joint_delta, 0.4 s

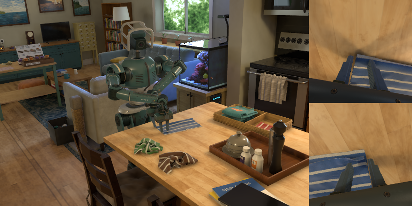R joints 86 31 -96 78 96 -81 -123, 518 -145 28, -10 10 -99, -18 -98 -7, 32. L joints 102 -14 -118 79 98 -64 79, 419 -127 22, 18 2 -98, 20 98 6, 32. Torso joints 458. Base. Camera 1956 -1214 843, -77 54 -33, 58 81 -5

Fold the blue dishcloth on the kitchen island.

R489498497495493511497500 L478505510497473489505500 B500500500
